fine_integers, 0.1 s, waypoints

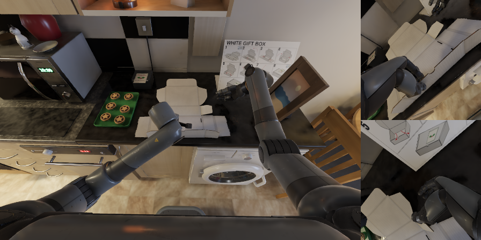R 709 -213 75, 4 93 -35, 45 -33 -83, 51, tips 17 13 123, 27 81 124, 6 81 124, -13 40 67. L 470 38 53, -15 2 -99, -98 11 15, 0, tips 17 -38 122, 24 -52 124, 6 -50 124, -14 -43 56. Base. Head 1 52. Camera 125 1 590, 61 1 -79, 1 -100 0
70946,-21313,7461,-19004,-4226,-3541,5119,1681,1295,12328,2662,8054,12445,560,8074,12448,-1308,4006,6714,46982,3843,5340,20211,-22707,-1766,0,1672,-3801,12235,2398,-5250,12410,560,-5039,12396,-1357,-4297,5628,0,0,0,141,9139

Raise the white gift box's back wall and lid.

74018,-18234,5809,-18820,-3005,-3752,5103,1694,1345,12330,2655,8075,12447,560,8089,12449,-1330,4011,6559,46989,3836,5301,20175,-22707,-1797,27,2076,-6712,10780,2288,-3745,11698,560,-4132,11925,-1341,-4253,5667,-2,0,0,195,9064
